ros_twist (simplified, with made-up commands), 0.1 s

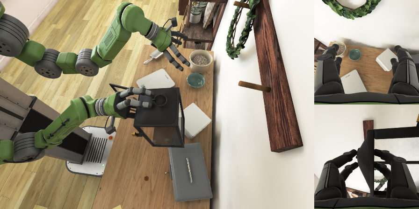R 652 -6 468, 97 3 26, 26 1 -97, 36, tips 18 -30 147, 18 22 146, -18 23 145, -18 -30 146. L 738 293 392, 77 8 -64, 10 -100 -1, 126, tips 18 74 147, 18 -74 147, -18 -74 147, -18 74 147. Camera 713 -211 874, -10 45 -89, 99 13 -4

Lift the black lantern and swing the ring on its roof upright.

right_twist: {linear: {x: 0.203, y: 0.089, z: 0.047}, angular: {x: 0.01, y: -0.03, z: -0.14}}
right_gripper: {position: 0.034}
right_thumb: {thumb_x: 0.000, thumb_y: 0.000, thumb_z: 0.000}
right_index: {index_x: 0.000, index_y: 0.000, index_z: 0.000}
right_middle: {middle_x: 0.000, middle_y: 0.000, middle_z: 0.000}
right_ring: {ring_x: 0.000, ring_y: 0.000, ring_z: 0.000}
left_twist: {linear: {x: 0.032, y: 0.055, z: 0.060}, angular: {x: 0.00, y: -0.66, z: 0.07}}
left_gripper: {position: 0.126}
left_thumb: {thumb_x: 0.000, thumb_y: 0.000, thumb_z: 0.000}
left_index: {index_x: 0.000, index_y: 0.000, index_z: 0.000}
left_middle: {middle_x: 0.000, middle_y: 0.000, middle_z: 0.000}
left_ring: {ring_x: 0.000, ring_y: 0.000, ring_z: 0.000}
